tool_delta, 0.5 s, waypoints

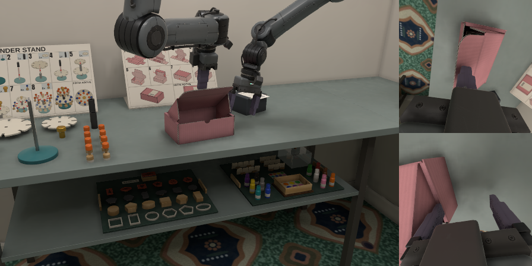R 157 446 1319, -20 98 -9, 89 22 40, 94. L 11 322 1202, -7 98 17, -39 -18 90, 0. Base. Camera 522, 0 38 93, 100 -1 0

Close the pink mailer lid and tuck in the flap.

R499504513496500501499 L503450570517500500500 B500500500
